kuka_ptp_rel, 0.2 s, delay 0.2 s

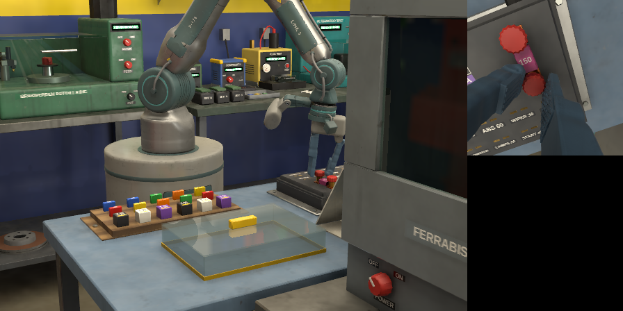R joints -35 27 119 -4 40 -106, 398 245 76, -6 -9 -99, -59 -80 11, 24. Torso joints 222. Base. Camera 1660 -702 499, -85 48 -24, 49 87 0

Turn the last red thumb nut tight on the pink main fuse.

PTP_REL {A1 0.61, A2 -0.15, A3 0.30, A4 3.30, A5 -0.69, A6 19.98}
GRIP(18.6)
